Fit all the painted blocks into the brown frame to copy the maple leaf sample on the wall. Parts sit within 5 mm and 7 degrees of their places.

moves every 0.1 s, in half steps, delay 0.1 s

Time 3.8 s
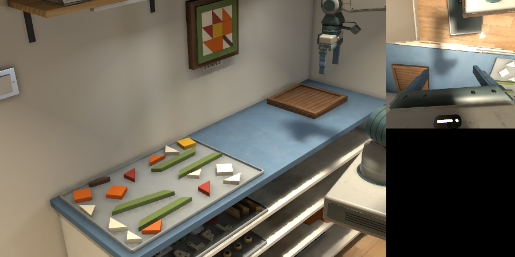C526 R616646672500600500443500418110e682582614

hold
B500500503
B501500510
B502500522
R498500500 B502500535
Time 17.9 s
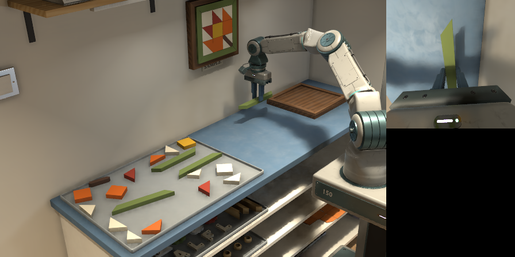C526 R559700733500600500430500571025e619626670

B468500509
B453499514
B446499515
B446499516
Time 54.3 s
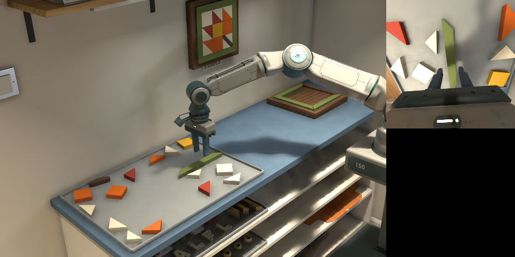C526 R495708632500600500431500572039e580631649

hold
hold
hold
hold
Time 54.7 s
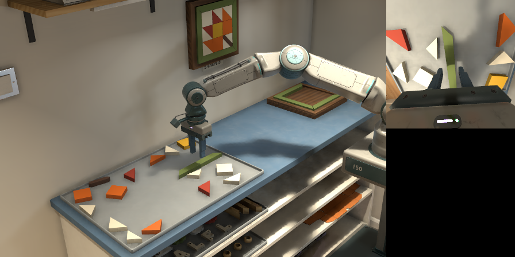C526 R495708631500600500431500572039e579631649

hold
hold
R502512502
R505526505
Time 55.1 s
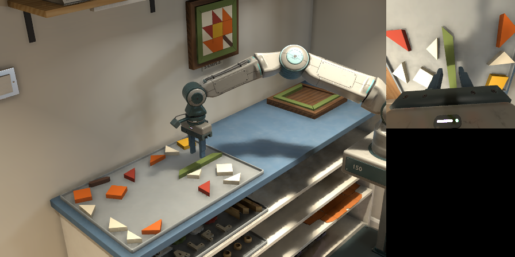C526 R495709631500600500431500572039e579631649

R505540505500498500500
R501544504
R500536500
R500522500
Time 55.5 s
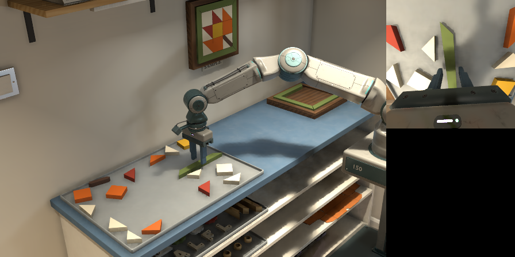C526 R495716632500600500430500571039e578634650

hold
R502502500
hold
hold
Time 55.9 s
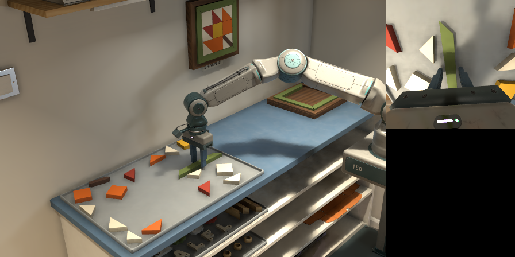C526 R495717632500600500430500571039e578635650

R500490500
R500480500
R500464500
R500456500
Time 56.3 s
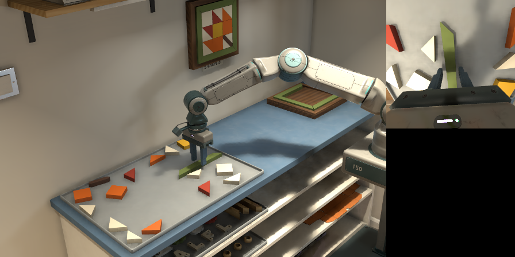C526 R495712632500600500430500571039e579633650

R500460500
R500472500
R500486500
R500494500
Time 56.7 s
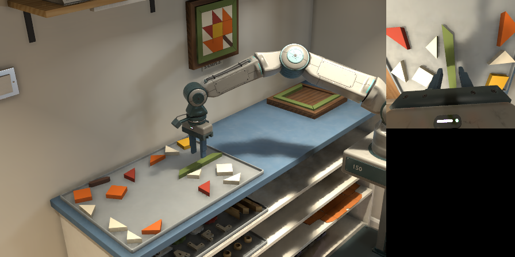C526 R495707632500600500430500571039e580630650

hold
hold
R500514500
R500528502498500500500
